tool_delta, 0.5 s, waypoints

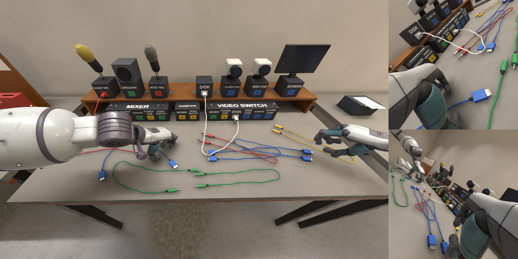R 503 415 319, -40 86 30, -69 -50 52, 9, tips 24 37 133, 26 80 136, 9 54 93. L -130 477 335, 0 100 1, -61 1 -79, 30, tips 23 -23 137, 24 -94 138, 9 -54 92. Base. Head 0 45. Camera 480, 0 71 71, 100 0 0

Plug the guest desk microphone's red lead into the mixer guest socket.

R500500500500500500499t500500500i500500500m500500500 L498501481500500500503t500502500i499496501m500500501 B500500500
